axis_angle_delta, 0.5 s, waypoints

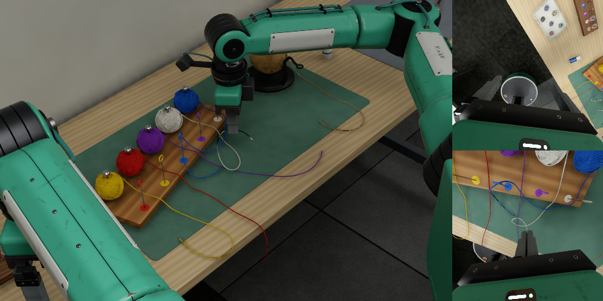R 442 -555 892, -1 1 -100, -11 -99 -1, 1. L 649 -17 1111, 0 0 -100, 0 -100 0, 110. Camera 395 514 1763, 4 -75 -66, -100 -1 -5

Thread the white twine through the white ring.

right position: 3.9 -7.3 2.1; rotation: -0.03 0.00 -1.00 14.7; gripper: 0.3
left position: 0.0 0.0 0.0; rotation: -0.06 0.97 -0.23 0.1
